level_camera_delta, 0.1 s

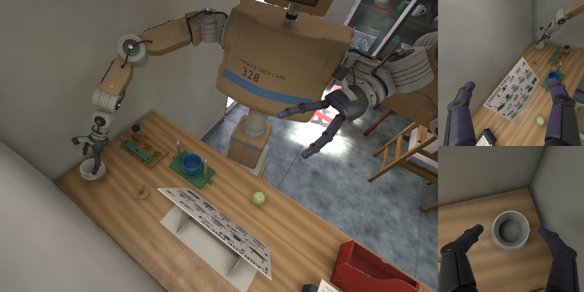R -480 797 463, -44 83 -34, -61 0 79, 98, tips 0 -58 146, 0 57 147. L 202 343 302, -78 58 -22, -8 26 96, 126, tips 0 75 146, 0 -74 147. Base. Camera 902, 7 81 59, 100 -9 0

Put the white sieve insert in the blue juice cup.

R500523499500500500501t500500500i500500500 L500500500500500500500 B500500500
